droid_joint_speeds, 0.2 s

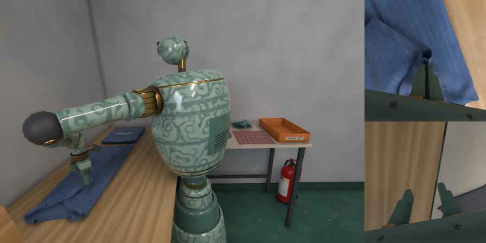R joints 84 70 -85 107 105 -93 -84, 474 -383 966, 18 -3 -98, -50 -87 -6, 43. L joints 90 92 -115 122 -129 74 -76, 301 437 861, 0 1 -100, -100 0 0, 3. Torso joints 344. Base. Camera -504 629 1357, 65 -70 -31, -74 -67 -4

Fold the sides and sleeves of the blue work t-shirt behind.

[0.00, 0.00, 0.00, 0.00, 0.00, 0.00, 0.00, 0.61, -0.17, -0.02, -0.12, 0.01, -0.11, -0.29, 0.09, 0.95, 0.000, 0.000, 0.000, 0.00]
